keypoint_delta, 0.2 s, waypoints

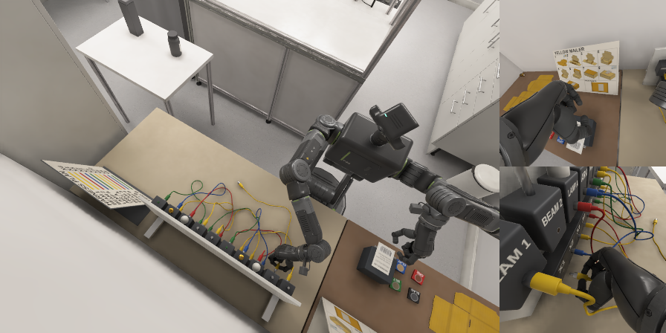R 213 1063 51, -17 85 -49, -82 16 55, 1, tips 17 35 106, 19 57 108, 7 45 62, -10 43 56, -22 41 51. L 566 785 99, -28 96 -2, -7 0 100, 12, tips 17 -28 107, 17 -66 108, 6 -43 74, -10 -40 66, -21 -39 59. Base. Camera 1105, 8 89 44, 100 -9 0

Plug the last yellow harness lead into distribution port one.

R498500498497500502505499497t503519488i504481487m500500500r500499500l501499500 L500500500500500505500500496t500500500i500500500m500499500r500501499l500500499 B500500500
